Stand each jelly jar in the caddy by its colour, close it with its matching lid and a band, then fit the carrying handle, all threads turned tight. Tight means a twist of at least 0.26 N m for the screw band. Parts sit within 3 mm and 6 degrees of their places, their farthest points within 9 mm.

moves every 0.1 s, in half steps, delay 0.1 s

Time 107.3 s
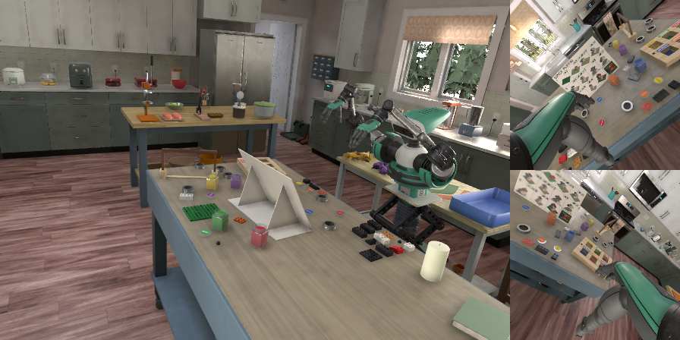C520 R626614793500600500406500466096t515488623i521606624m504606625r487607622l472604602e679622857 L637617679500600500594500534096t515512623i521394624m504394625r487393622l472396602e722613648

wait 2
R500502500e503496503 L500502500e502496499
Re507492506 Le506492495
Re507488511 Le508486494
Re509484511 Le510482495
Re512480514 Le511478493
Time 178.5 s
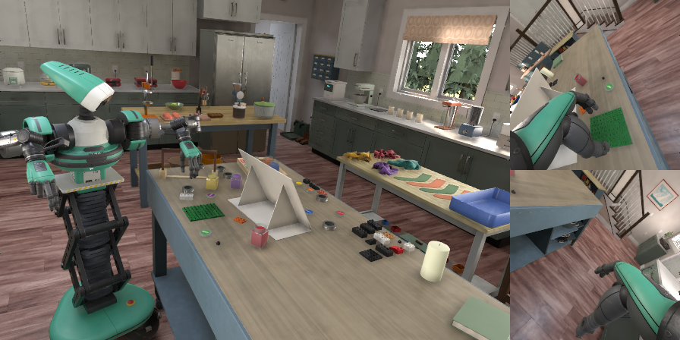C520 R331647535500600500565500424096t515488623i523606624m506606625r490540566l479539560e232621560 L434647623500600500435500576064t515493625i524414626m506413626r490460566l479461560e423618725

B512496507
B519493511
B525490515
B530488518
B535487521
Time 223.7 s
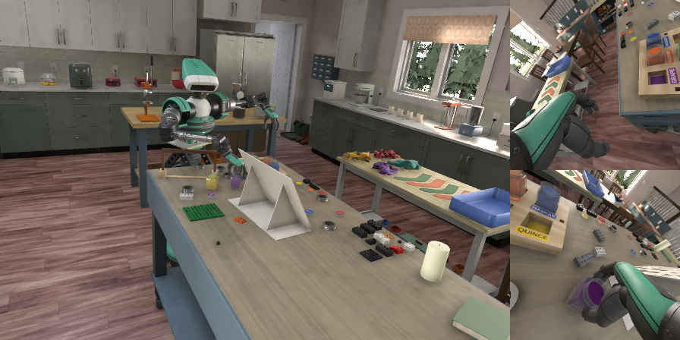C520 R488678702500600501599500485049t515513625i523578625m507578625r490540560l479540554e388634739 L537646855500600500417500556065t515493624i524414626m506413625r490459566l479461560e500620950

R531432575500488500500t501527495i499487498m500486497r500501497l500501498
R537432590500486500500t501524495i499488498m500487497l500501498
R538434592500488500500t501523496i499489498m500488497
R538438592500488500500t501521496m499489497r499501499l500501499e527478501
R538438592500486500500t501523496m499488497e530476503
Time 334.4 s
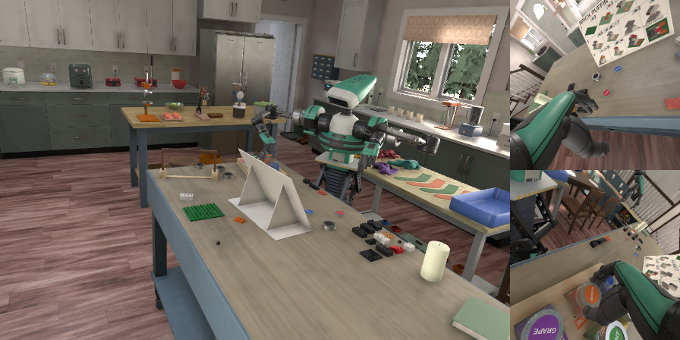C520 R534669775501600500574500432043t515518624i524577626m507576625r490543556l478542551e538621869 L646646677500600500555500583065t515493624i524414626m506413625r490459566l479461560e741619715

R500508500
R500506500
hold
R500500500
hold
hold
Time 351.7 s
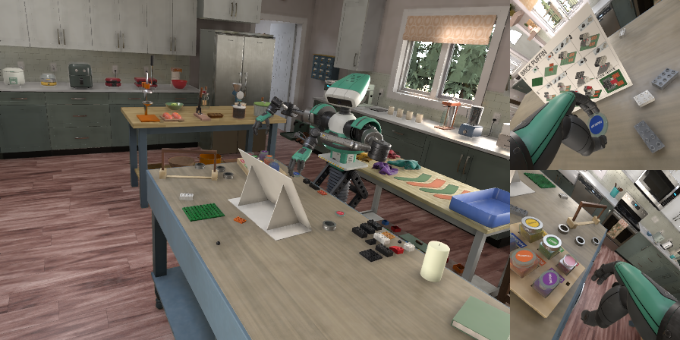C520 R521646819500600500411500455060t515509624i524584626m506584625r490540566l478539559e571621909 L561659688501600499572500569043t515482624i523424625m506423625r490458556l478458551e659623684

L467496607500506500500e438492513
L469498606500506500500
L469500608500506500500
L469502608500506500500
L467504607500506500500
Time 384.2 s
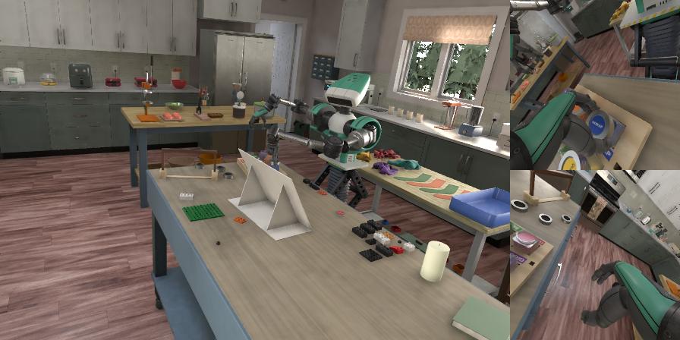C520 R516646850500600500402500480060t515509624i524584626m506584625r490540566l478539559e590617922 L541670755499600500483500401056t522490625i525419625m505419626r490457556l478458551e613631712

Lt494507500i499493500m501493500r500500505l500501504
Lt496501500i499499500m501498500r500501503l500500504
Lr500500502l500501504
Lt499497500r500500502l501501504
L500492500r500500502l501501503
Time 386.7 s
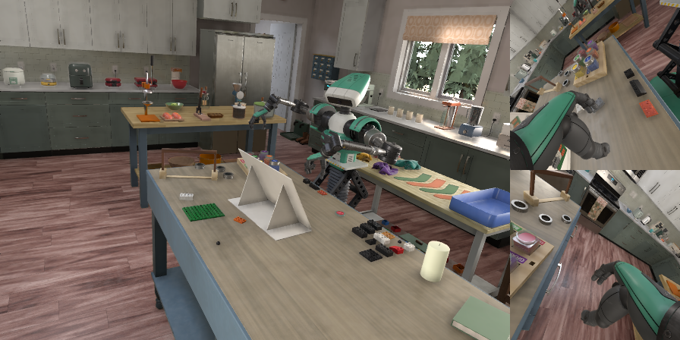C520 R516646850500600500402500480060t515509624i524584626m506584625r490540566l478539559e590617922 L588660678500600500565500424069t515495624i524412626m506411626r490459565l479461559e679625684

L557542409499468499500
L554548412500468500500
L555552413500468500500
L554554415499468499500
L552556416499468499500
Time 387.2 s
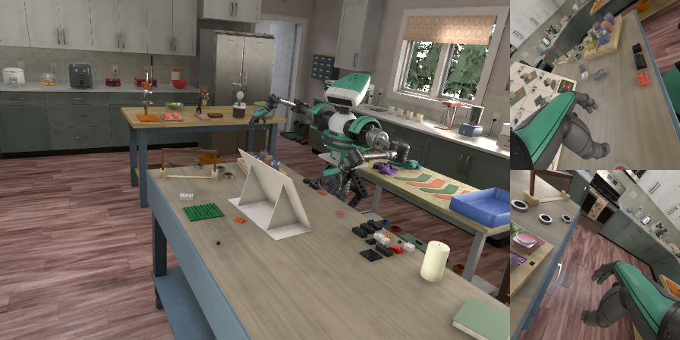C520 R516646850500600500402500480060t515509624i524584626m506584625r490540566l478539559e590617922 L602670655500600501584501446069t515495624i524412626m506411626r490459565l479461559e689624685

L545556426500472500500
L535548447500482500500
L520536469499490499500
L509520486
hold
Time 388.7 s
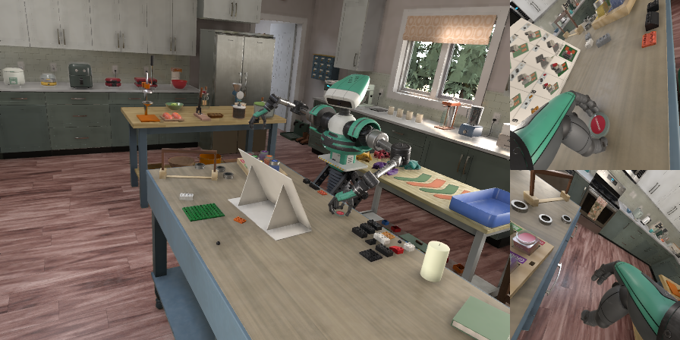C520 R516646850500600500402500480060t515509624i524584626m506584625r490540566l478539559e590619922 L614691639500600500594500465047t515484624i524422626m506422626r490459565l479461559e692627686

Lt501479496i499508498m500507497r500500497l501500497
Lt502476495i499511498m500511497
Li499511498r500500497
L500498500t502476494i499514498m500514497r500500497l500500498
Ll500500498
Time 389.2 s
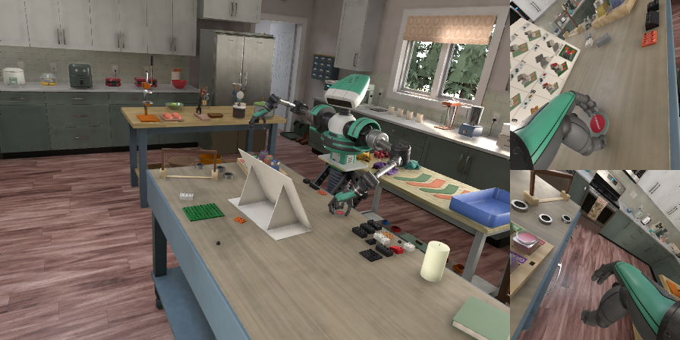C520 R516646850500600500402500480060t515509624i524584626m506584625r490540566l478539559e590619922 L614691639500600500594500465044t515481624i524422625m506422625r490459561l479461556e692627686

R500500497 L500494500500498500500r500500497l500500498
R503498480500496500500 L499476501500496500500t501475494l500499498
R508496459500490500500 L496454510500492500500r500499497l500499498
R515494432500482500500 L481438535500484500500
R518494413500478500500 L466434563500474500500l500499498
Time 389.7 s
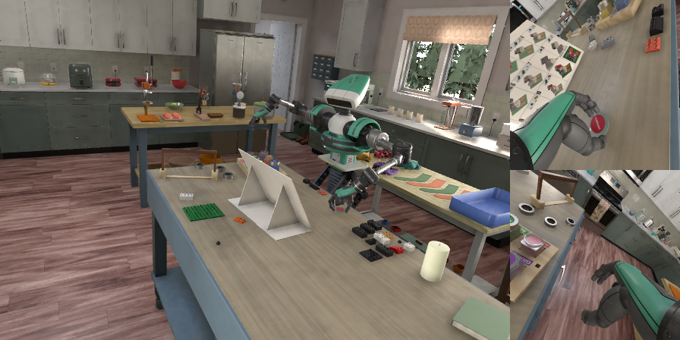C520 R517646844500600500403500476060t515509624i524584626m506584625r490540566l478539559e587619920 L613685641500600500595500469044t515482624i524423625m506423625r491459558l479460553e694625687

R520498403500476500500 L456436581500468500500t502475494r499499499
R520504406500476500500 L455440588500466500500
R515506421499480501500 L452442591501466501500
R512506444499484501500 L452444591501464501500r500499499l500499499
R508504470 L452444591501464501500
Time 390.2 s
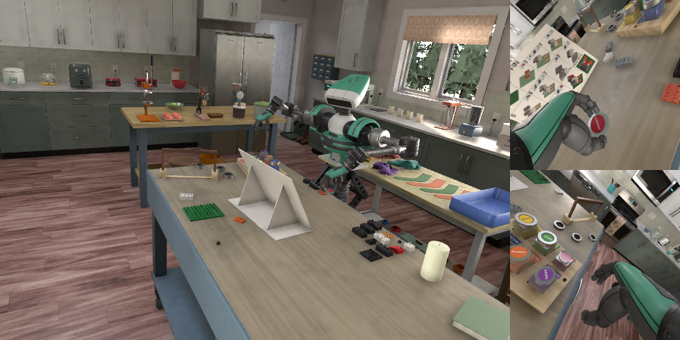C520 R522646822500600500409500458060t515509624i524584626m506584625r490540566l478539559e573623911 L602669662500600499600500497044t515482624i524423625m506423625r490458557l478459551e703618691

L452444591503466500500
R500500500 L452444591503466500500
L451444590501466501500
L451444590500466500500
L453446587501466499500
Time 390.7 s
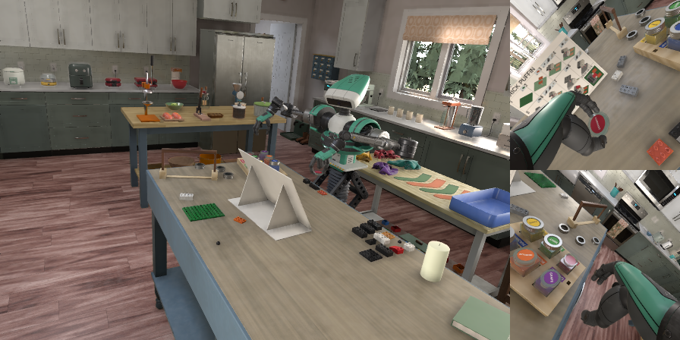C520 R522646820500600500411500455060t515509624i524584626m506584625r490540566l478539559e571623909 L590655685499600499596501527044t515482624i524423625m506423625r490457556l478458551e699619689

L461454572501472499500e414534475
L471466553500480500500
L485480531500488500500
hold
hold
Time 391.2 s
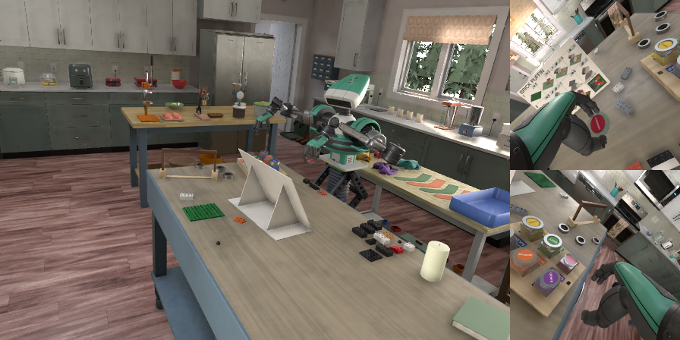C520 R522647820500600500411500455060t515509624i524584626m506584625r490540566l478539559e571623909 L583646699500600499589501545044t515482624i524423625m506423625r490457556l478458551e682626684

hold
hold
hold
R499500501 L499502501
R500500503
hold
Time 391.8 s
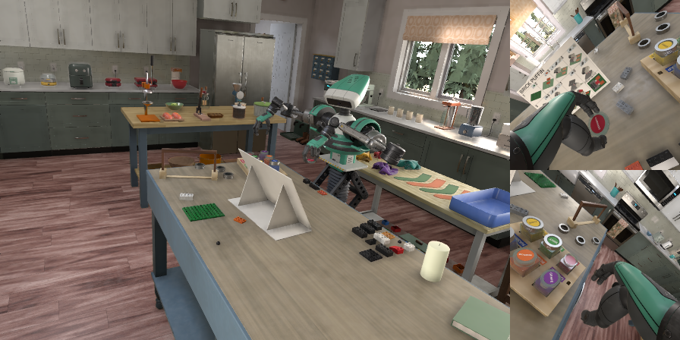C520 R522647820500600500410500455060t515509624i524584626m506584625r490540566l478539559e571623909 L583646699500600500589500545044t515482624i524423625m506423625r490457556l478458551e681626684

L500500500
R500500500
hold
B499498500
B498492502
B496483505
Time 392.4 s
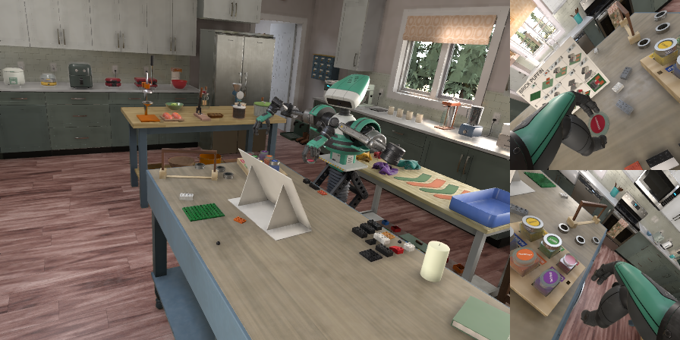C520 R522647820500600500410500455060t515509624i524584626m506584625r490540566l478539559e571623909 L583647699500600500589500545044t515482624i524423625m506423625r490457556l478458551e681627684

B495473507
B493465509
B492458511
B490454512
B490450513
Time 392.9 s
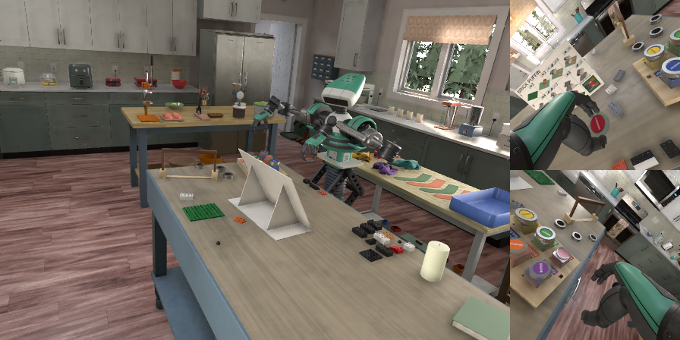C520 R517647832500600500412500453060t515509624i524584626m506584625r490540566l478539559e562623925 L582647713500600500588500547044t515482624i524423625m506423625r490457556l478458551e681627704

Lt503474494m500512497 B490449514
B490449514
B490451513
B491454512
B492459511
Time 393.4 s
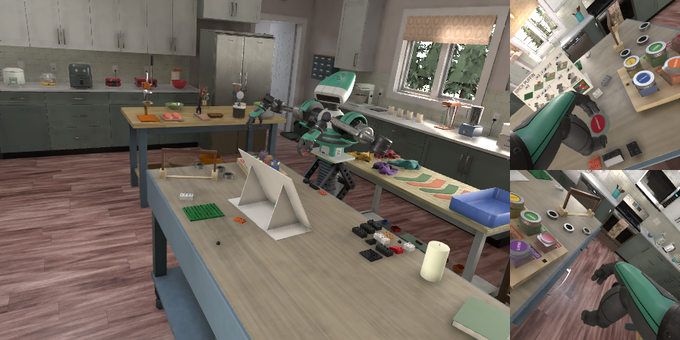C520 R510647850500600500414500449060t515509624i524584626m506584625r490540566l478539559e552623942 L579647734500600500586500551044t516482624i524423625m507423625r490457556l478458551e679627726

B493467509
B494475507
B496484504
hold
hold
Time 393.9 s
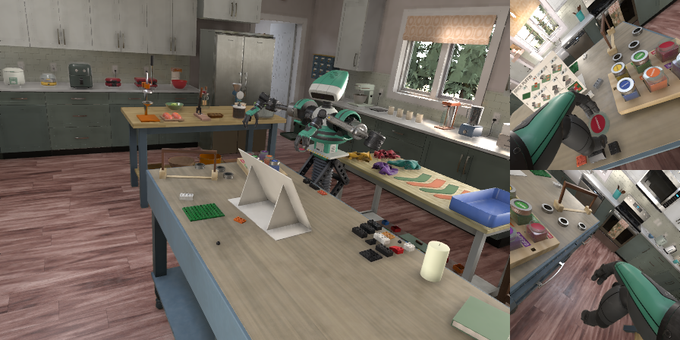C520 R505647862500600499416500446060t515509624i524584626m506584625r490540566l478539559e544623955 L577646748500600499584500554044t516482624i524422625m507423625r490457556l478458551e677627742

hold
hold
hold
hold
hold
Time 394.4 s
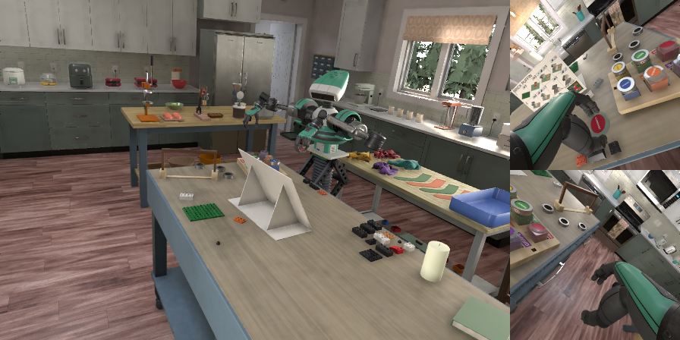C520 R505647861500600500416500446060t515509624i524584626m506584625r490540566l478539559e544623955 L578647747500600500584500554044t516482624i524422625m507423625r490457556l478458551e677627742

hold
hold
hold
B500497503
B500493509
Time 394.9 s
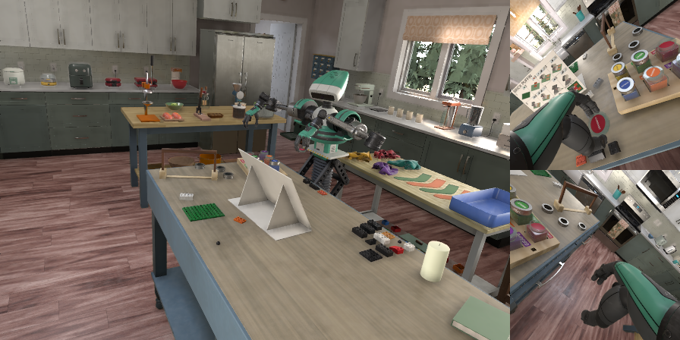C520 R505647861500600500416500446060t515509624i524584626m506584625r490540566l478539559e544623955 L578647747500600500584500554044t516482624i524422625m507423625r490457556l478458551e677627742

B500487517
Lt501474494 B499482525
B499477532
B499472538
B500467544
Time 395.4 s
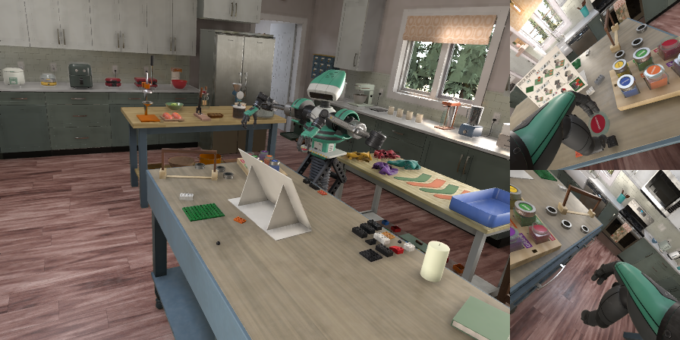C520 R502647858500600500419500441060t515509624i524584626m506584625r490540566l478539559e535623955 L582647749500600500581500559044t516482624i524422625m507423625r490457556l478458551e682627752

B500462550
B501458556
B501454562
B501451567
B501447571
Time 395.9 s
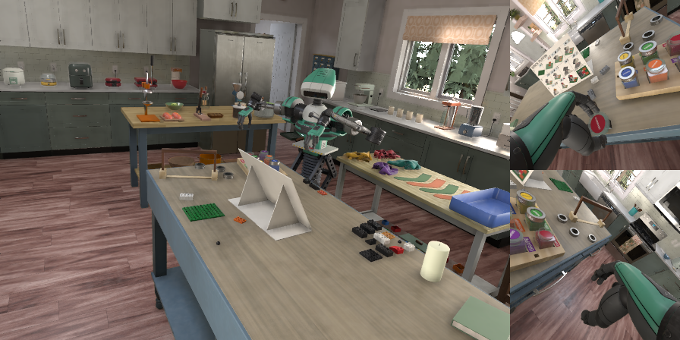C520 R494647851500600500432500427060t515509624i524584626m506584625r490540566l478539559e508623951 L592647758500600500568500573044t516482624i524423625m507423625r490457556l478458551e690627778

B501444575
B501442579
B502441581
B502439583
B502437585
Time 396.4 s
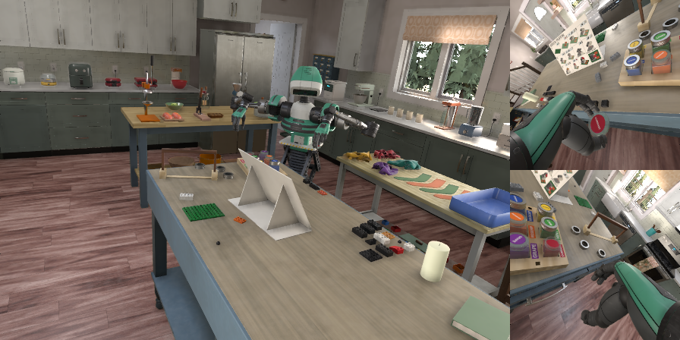C520 R485647837500600500454500411060t515509624i524584626m506584625r490540566l478539559e472623937 L605646774500600499546501589044t516481624i524423625m507423625r490457556l478458551e694627819

B502436586
B502436586
B502437585
B502438584
B502439583
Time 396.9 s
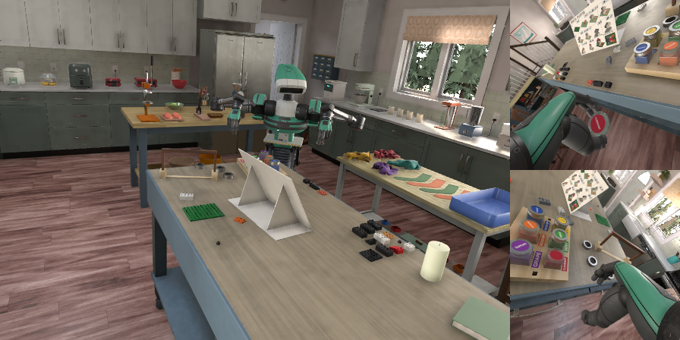C520 R479647818500600500482500402060t515509624i524584626m506584625r490540566l478539559e437623910 L613646795500600499518501598044t516481624i524423625m507423625r490457556l478458551e684627865

B502440581
B501442578
B501445574
B501448571
B501451566
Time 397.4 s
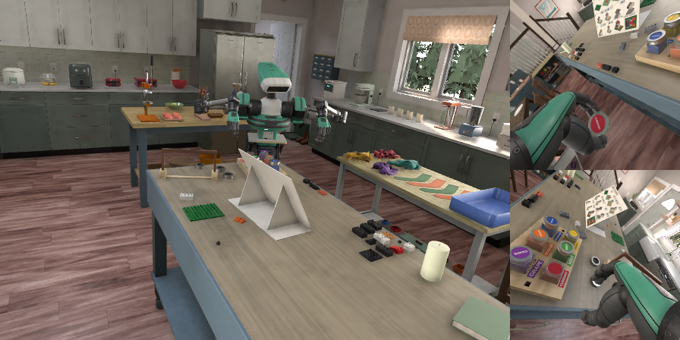C520 R480647799500600500513500401060t515509624i524584626m506584625r490540566l478539559e410623870 L614646817500600499487501599044t516481624i524423625m507423625r490457556l478458551e658627908

B500455561
B500459555
B500463550
B500467544
B500473537
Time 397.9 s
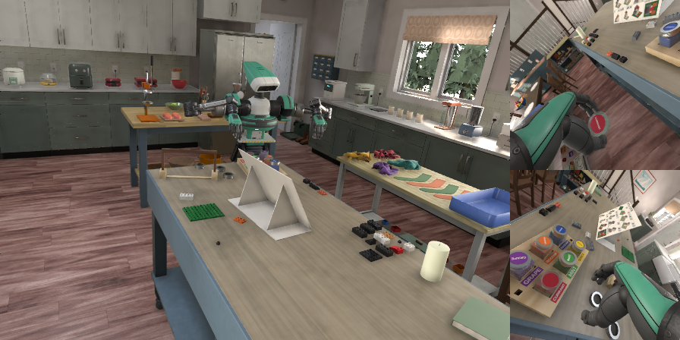C520 R484647786500600500533500406060t515509624i524584626m506584625r490540566l478539559e401623844 L611646831500600500467500594044t516481624i524423625m507423625r490457556l478458551e637627929

B500478530
B500483523
B499488516
B499494509
hold
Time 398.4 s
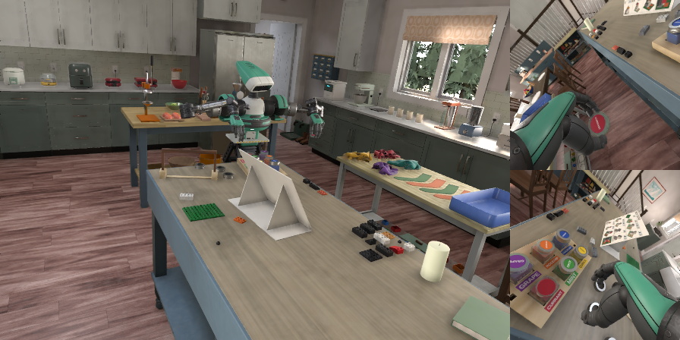C520 R486647781500600500541500409060t515509624i524584626m506584625r490540566l478539559e399623834 L609647837500600500459500591044t516481624i524423625m507423625r490457556l478458551e629627935

hold
hold
hold
hold
hold
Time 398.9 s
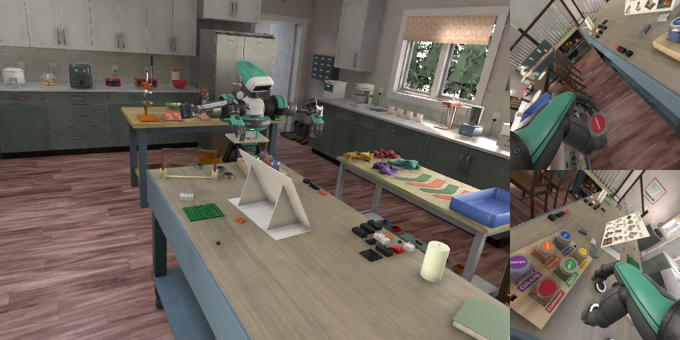C520 R487647781500600500542500409060t515509624i524584626m506584625r490540566l478539559e399623833 L610647838500600500458500591044t516481624i524423625m507423625r490457556l478458551e628627936

hold
hold
E498500
E483500
E455500
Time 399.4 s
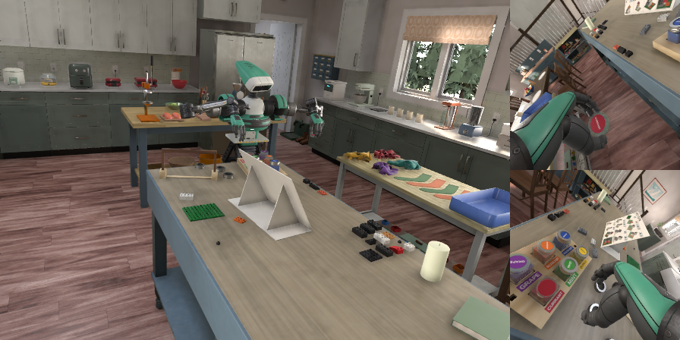C520 R487647781500600500542500409060t515509624i524584626m506584625r490540566l478539559e399623833 L610647838500600500458500591044t516481624i524423625m507423625r490457556l478458551e628627936

E419500
E387500
E366500
E359500
E368500
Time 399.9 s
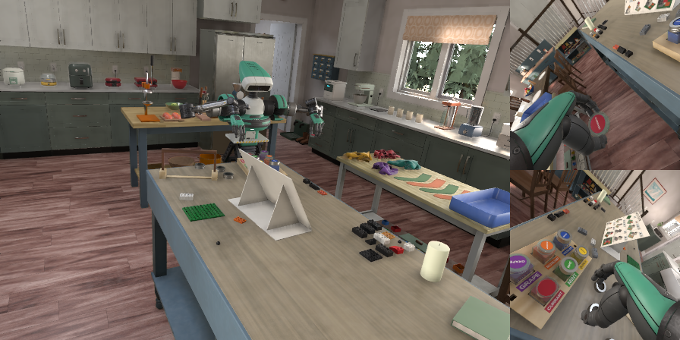C520 R487647781500600500542500409060t515509624i524584626m506584625r490540566l478539559e399623833 L610647838500600500458500591044t516481624i524423625m507423625r490457556l478458551e628627936

E392500
E428500
hold
Lt501474493m499511498
hold
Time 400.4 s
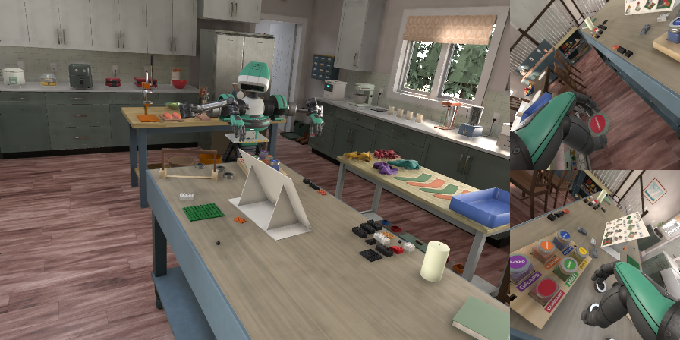C520 R487647781500600500542500409060t515509624i524584626m506584625r490540566l478539559e399623833 L610647838500600500458500591044t516481624i524423625m507423625r490457556l478458551e628627936

hold
hold
hold
R480498502500506500500 L478498492500504500500
R456494504500512500500 L456496482500508500500
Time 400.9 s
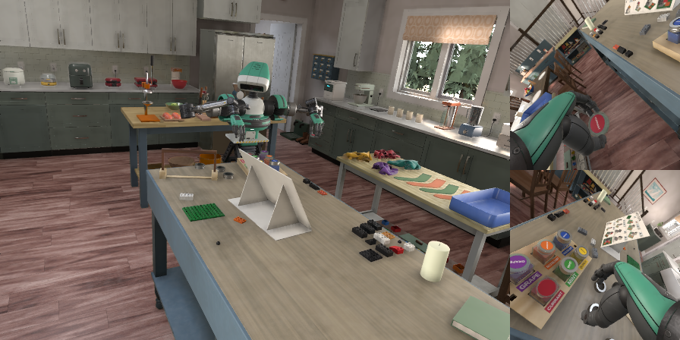C520 R487647781500600500542500409060t515509624i524584626m506584625r490540566l478539559e399623833 L610647838500600500458500591044t515481624i524422625m506422626r490457556l478458551e628627936

R426492505500520500500 L427492468500512500500
R408490507500524500500 L408490462500514500500t503476494m500512497
R396490507500528500500 L396490456500518500500
R394488507500528500500 L396490456500518500500
R396492509502530500500 L396490456500518500500e478504398
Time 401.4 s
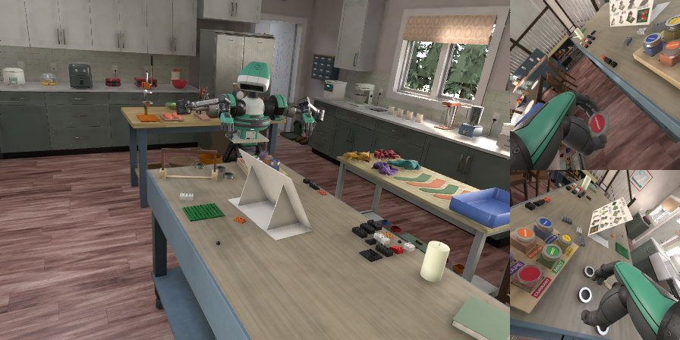C520 R468645782500600499525499403060t515509624i524584626m506584625r490540566l478539559e390620847 L591645830500600500468500595044t515481624i524422625m506422626r490457556l478458551e628631918

R396496509502530502500 L397490458500518500500e472500401
R396500509500528502500 L398492455500518500500e464496403
R394504507500528502500 L398496455500516500500t501477494i498513498
R396508507500528500500e489492575 L396496456500516500500
R402510508500528500500e493498564 L397498458500518500500
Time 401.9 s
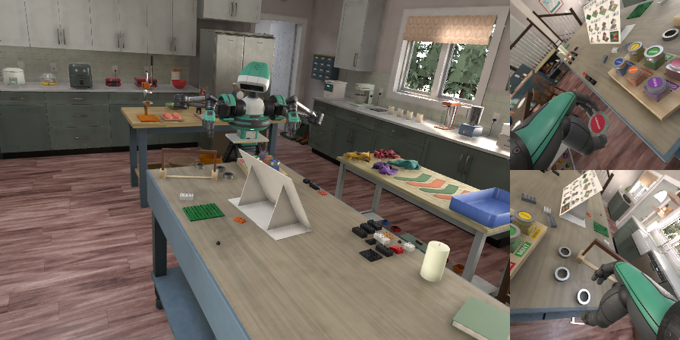C520 R441644784500600500500500400060t515509624i524584626m506584625r490540566l478539559e383615869 L565643818500600500483500599044t516481624i524422625m506422626r490457556l478458551e620631893

R418510507500524500500 L396498456498518500500
R440506505500516500500 L398500455498518500500t501475493
R468504502500508502500 L399510457500518500500
L401520457500518500500
R500500500 L405530458498516500500
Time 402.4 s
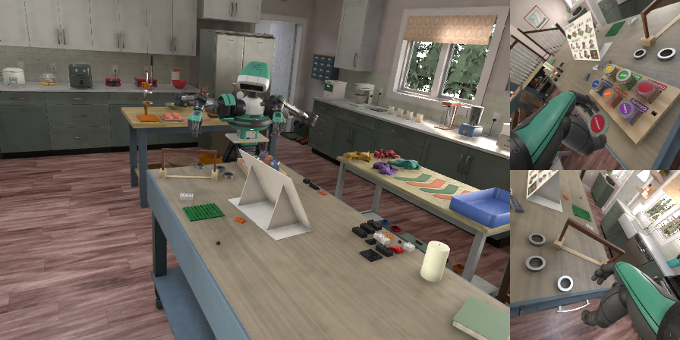C520 R423646786500600500482500402060t515509624i524584626m506584625r490540566l478539559e382614881 L538644807501600501499499600044t515481624i523422625m506422626r490457556l478458551e605630873

L407540460498516500500e440508458
L408548462498518500500e441508464
L410550461498518500500e439510466
L414552463498516502500e440516472
L423554465498516502500
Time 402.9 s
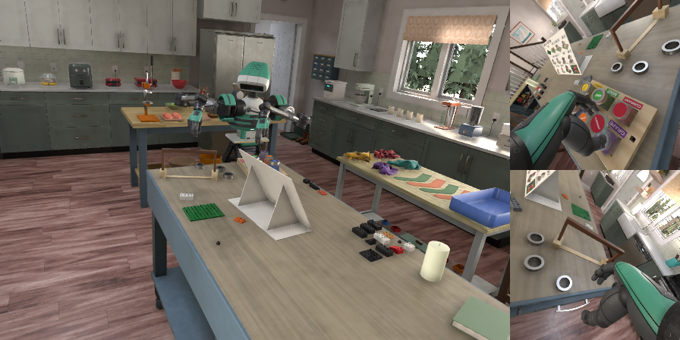C520 R423646786500600500482500402060t515509624i524584626m506584625r490540566l478539559e382614881 L514654797501600500515499599044t515481624i523422625m506422626r490457556l478458551e588631862

L442548474498512502500
L465540484
L484524493
hold
L502500500500500500500
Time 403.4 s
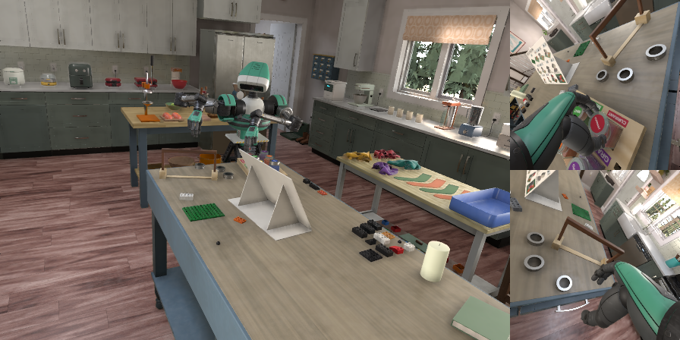C520 R423647786500600500482500402060t515509624i524584626m506584625r490540566l478539559e382615881 L500665791501600500523500597044t515481624i523422625m506422626r490457556l478458551e578635858

hold
hold
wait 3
R502498502 L502498502
hold
hold
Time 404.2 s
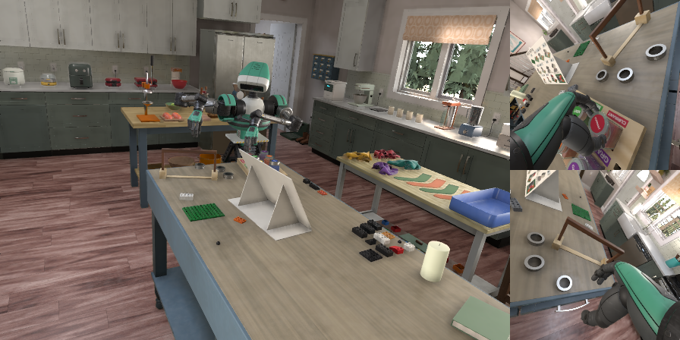C520 R423646786500600500482500402060t515509624i524584626m506584625r490540566l478539559e382615881 L501665791501600500523500597044t515481624i523422625m506422626r490457556l478458551e578635858

hold
L506502499498500498500
L514506499
L520508498498500498500
L518506499498500498500
L512504500
